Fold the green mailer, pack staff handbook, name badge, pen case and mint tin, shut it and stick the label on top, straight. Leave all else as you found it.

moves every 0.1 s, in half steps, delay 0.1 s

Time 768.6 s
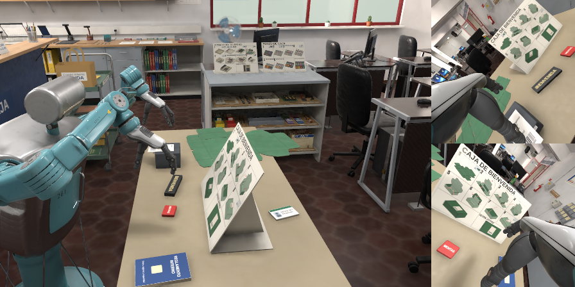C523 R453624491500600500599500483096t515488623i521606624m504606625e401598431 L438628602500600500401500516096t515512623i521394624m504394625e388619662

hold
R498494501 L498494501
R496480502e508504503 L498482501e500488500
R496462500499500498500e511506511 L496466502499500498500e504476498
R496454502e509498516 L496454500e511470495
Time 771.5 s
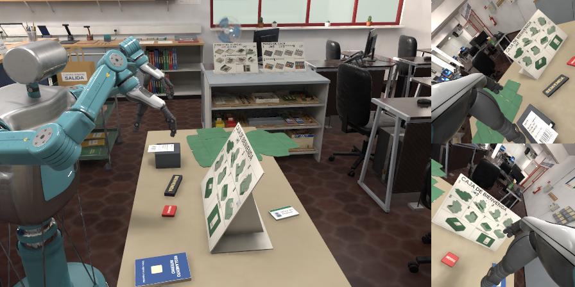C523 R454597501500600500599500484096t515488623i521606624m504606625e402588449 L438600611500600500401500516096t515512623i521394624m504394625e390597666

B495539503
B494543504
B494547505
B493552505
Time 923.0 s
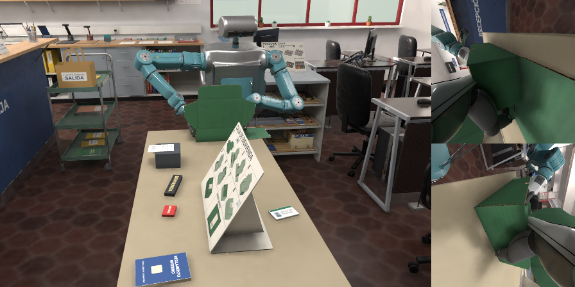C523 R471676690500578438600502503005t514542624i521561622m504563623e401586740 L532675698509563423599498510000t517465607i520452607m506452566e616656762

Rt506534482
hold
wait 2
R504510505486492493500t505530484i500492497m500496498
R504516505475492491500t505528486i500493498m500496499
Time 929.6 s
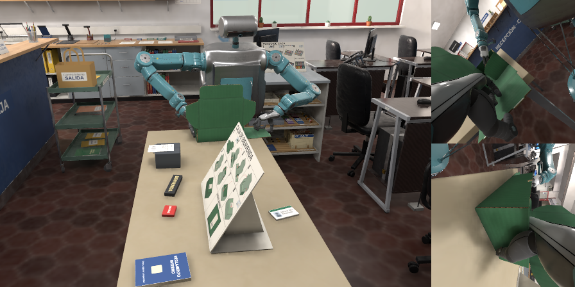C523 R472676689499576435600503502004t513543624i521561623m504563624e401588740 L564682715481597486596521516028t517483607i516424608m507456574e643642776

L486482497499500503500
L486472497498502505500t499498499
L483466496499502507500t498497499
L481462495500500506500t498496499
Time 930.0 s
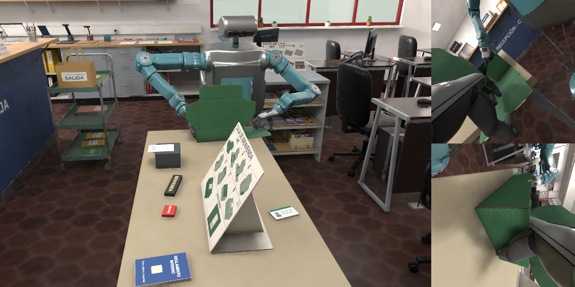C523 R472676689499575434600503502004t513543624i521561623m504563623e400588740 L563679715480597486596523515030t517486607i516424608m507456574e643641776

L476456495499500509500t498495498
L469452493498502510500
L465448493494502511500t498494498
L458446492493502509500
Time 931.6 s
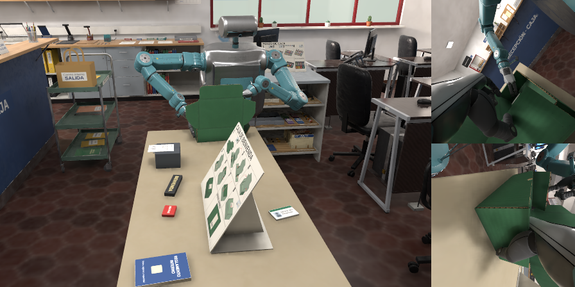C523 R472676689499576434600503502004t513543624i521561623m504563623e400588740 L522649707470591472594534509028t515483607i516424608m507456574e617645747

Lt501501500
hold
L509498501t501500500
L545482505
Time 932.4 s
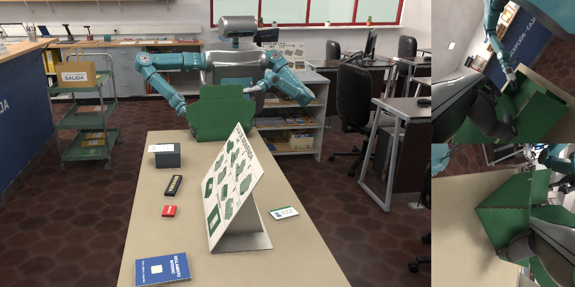C523 R472676689499576434600503502004t513543624i521561623m504564624e400588740 L538643710470591471594534509028t516483607i516424608m507456574e629641752

L605500519507496480500
L605512517508494477500
L604520515509494475500
L603528513509494475500
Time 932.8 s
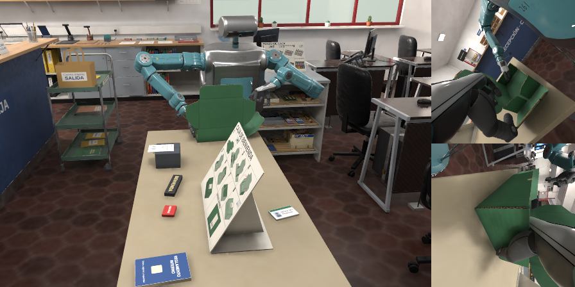C523 R472676689499576434600503502004t513543624i521561623m504564624e400588740 L561644714483595474597521513028t516483607i516424608m507456574e644632762

L591530510508494477500
L556520505505496487500
hold
L502500499
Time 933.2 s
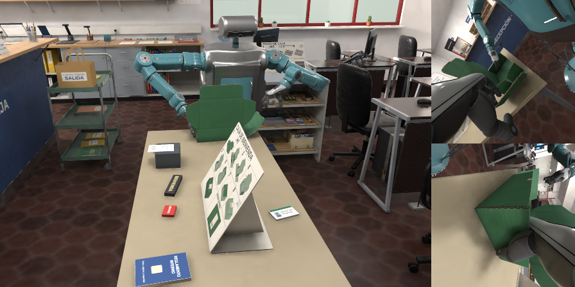C523 R472676689499576434600503502004t513543624i521561623m504564624e400588740 L577648716496597478598508517028t516483607i516424608m507456574e653625772

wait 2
Lt500500501i500499502m500500501
Lt501505509i500492511m499499514
Lt502514515i502481516m498488534
Lt499523515i503476513m498458547
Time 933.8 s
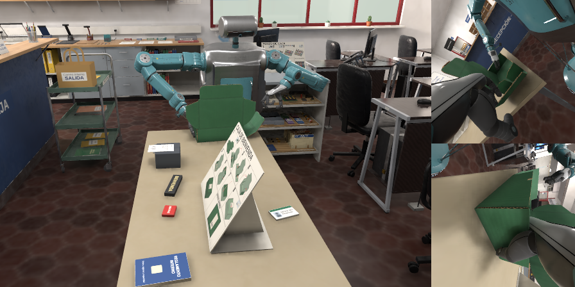C523 R472676689499576434600503502004t513543624i521561623m504564624e400588740 L577648716496597478598508517030t517484609i516421612m506457578e653625773

Lt497523508i505482505m499445535
Lt500515501i504492500m500453516
Lt499507499i502498500m500474502
Li501497499m500488499
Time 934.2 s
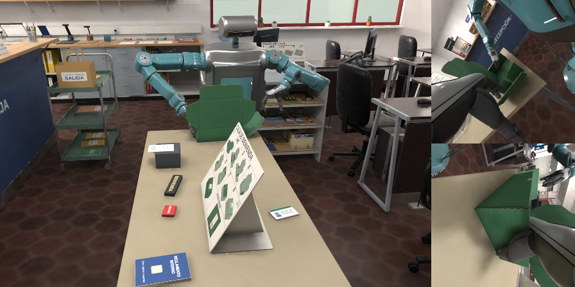C523 R472676689499576434600503502004t513543624i521561623m504564624e400588740 L577648716496597478598508517094t516510624i520397625m504405626e653625772

hold
hold
hold
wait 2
L501532502498500501500t500490501i500509501m500506500
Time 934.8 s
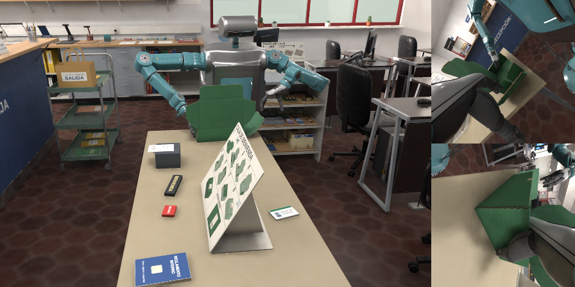C523 R472676689499576434600503502004t513543624i521561623m504564624e400588740 L577648716496597478598508517096t515512623i521394624m504394625e653625772

L500564504496500502500m500511500
L500578506494500502500t500491501m500513500
L495570504493502505500t500494500i500505500m500506500
L480536498496502506500t500497500i500501500m500501500
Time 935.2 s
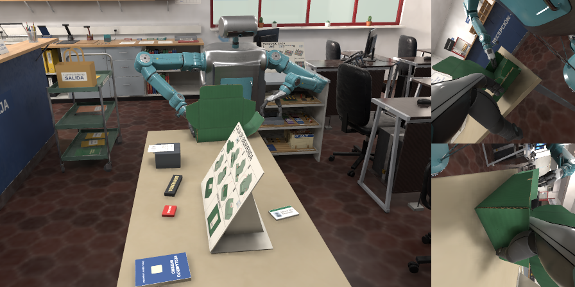C523 R472676689499576434600503502004t513543624i521561623m504564624e400588740 L576659717495597476598509517084t515503624i521403625m504404625e653628778

L460500493497502508500t500489501i500507501m500501500
L450480489498502510500t500499500i500502500
L450476489498504510500
L450476489499504509500m501498501
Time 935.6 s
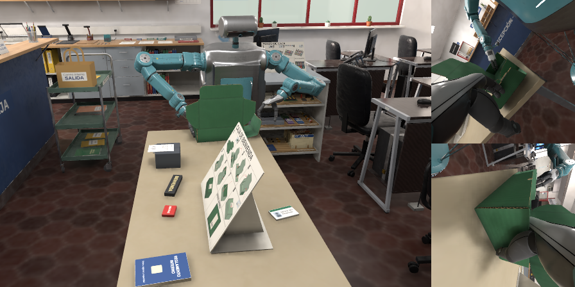C523 R472676689499576434600503502004t513544624i521561623m504564624e400588740 L570661715489596473597516516071t515495625i521409626m504410625e650632777

L448478489499504509500
L448488489498504512500
L450498489498504512500m501499500
L450504489499502509500
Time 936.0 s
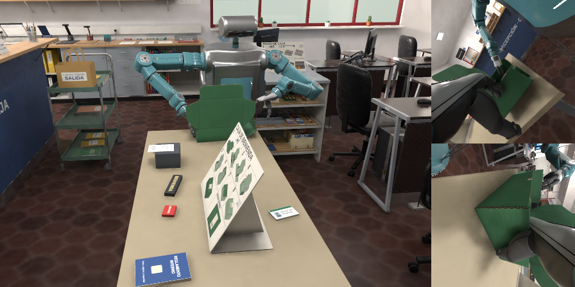C523 R472676689499576434600503502004t513544624i521561623m504564624e400588740 L559657713480594472596524513076t515499624i521408625m504408626e645637771

L449502487
L448496489
L448492489m499500500
L448494489
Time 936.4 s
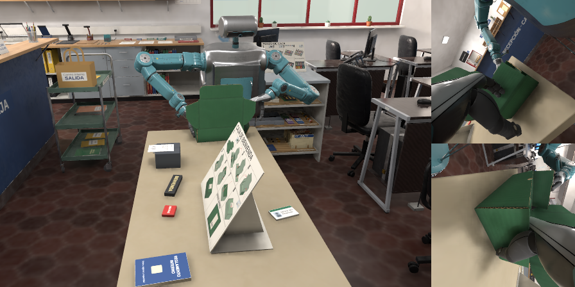C523 R472676689499576434600503502004t513543624i521561623m504564624e400588740 L549657711476593472595528512076t515499624i521409625m505407626e638642764

L452494490
L469496493
hold
Li501497500
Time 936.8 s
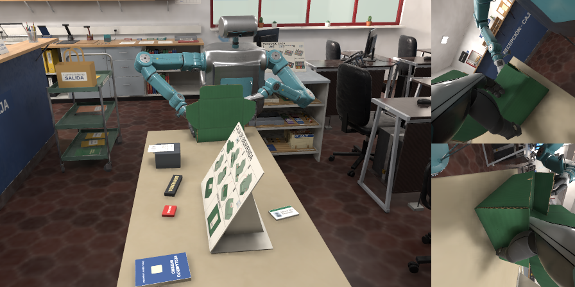C523 R472676689499576434600503502004t513544623i521561623m504564624e400588740 L540655710477593472595527512075t515499624i521410625m504408626e630645757

hold
Li501496500
L491504495495500498500t500493501i500505500m500505500
L476508489487500495500t500487501i500511500m500511500
L463512483482498493500t500488500m500512500
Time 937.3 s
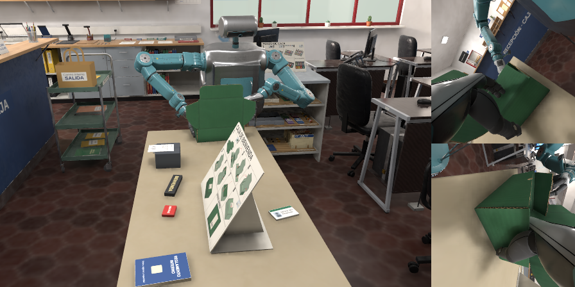C523 R472676689499576434600503502004t513543624i521561623m504564624e400588740 L539655709477593471595528512073t515498624i522410626m504409626e630645757

L459514480480498489500t500491500i500504500m500506500
L460520482480496489500t500499500i500503500m500505500
L463528485479496487500t500498500i500501500
L471534488479494485500t500494499i500506499m500504499
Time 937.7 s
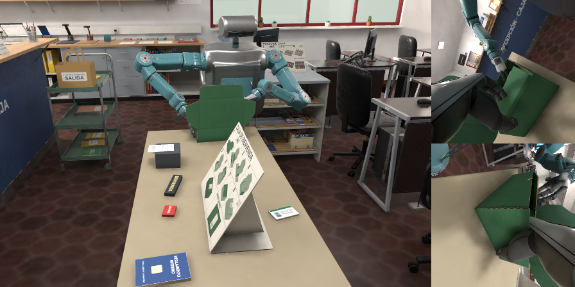C523 R472676689499576434600503502004t513544624i521561623m504564624e400588740 L531657706483589458597523509050t515486625i521421625m504419626e622648754

L480536489478492483500t501482497i500512498m500507498
L488538492479492481500t500500499i500499500m500501500
L492538492478490479500t500501500m500498501
L499540492478488479500i500493501m500497501
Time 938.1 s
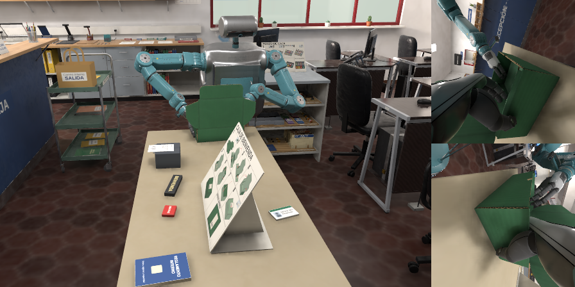C523 R472676689499575434600503502004t513543624i521561623m504564624e400588740 L528664703495583444598513511041t514483624i521428624m504426624e616652755

L508536492478486479500t501499501i500496501
L511526495482490484500
L507514497492494490500t501499500
L504506498498498496500i500501500
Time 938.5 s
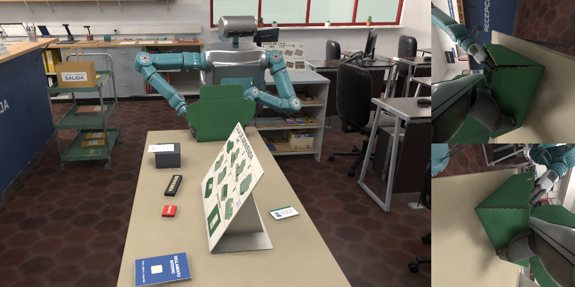C523 R472676689499576434600503502004t513544623i521561623m504564624e400588740 L529670702511573432598502518049t515485625i521419626m504423626e612656758

Li500502500
Li500503500
Lt500497500i500500499m500503500
L502502499t500495500m500505500
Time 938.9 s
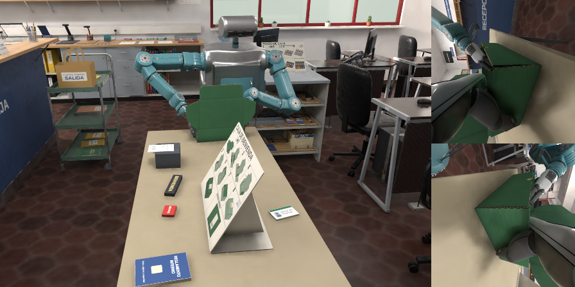C523 R472676689499576434600503502004t513544623i521561623m504564624e400588740 L530670702513572432598501519048t515484624i521419626m504423626e612657759

L504504498m500505500
L504504498t500496500m500505500
L504504498t500496500i500500501m500501500
L506504500t500496500
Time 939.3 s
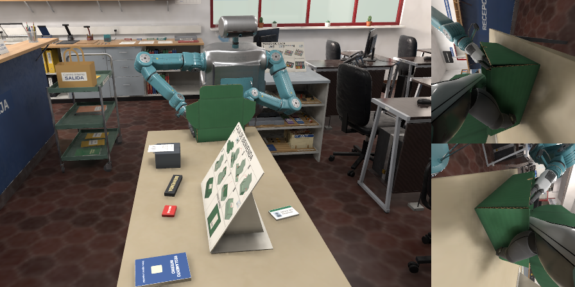C523 R472676689499576434600503502004t513544623i521561623m504564624e400588740 L530671702513572432598501519041t515479624i521418625m504427626e612657759

L506506500t500496500
Lt500496500i501500500
L504504498t500496500i500499499
L506504498t500496500
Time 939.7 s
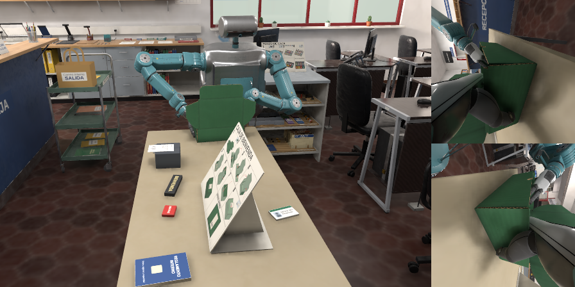C523 R472676689499576434600503502004t513544623i521561623m504564624e400588740 L531671702513572432598501519038t516475625i521417626m504426626e613657760

L506506498t500495499i500504500m500504499
L506506500t501482494i500514499m501509497
Lt503471488i500522497m501513496
L504504498t504471487i499520496m500513496
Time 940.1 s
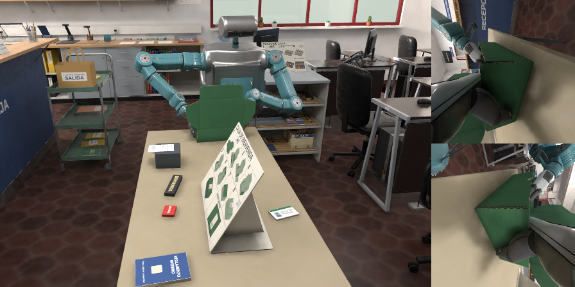C523 R472676689499576434600503502004t513544623i521561623m504564624e400588740 L532672702513572432598500519024t515466623i521425625m504430625e614656760

L500502500t503476490m500511497
Lt504476489i499512497m500511497
hold
Lt505474488i500513496m500513496
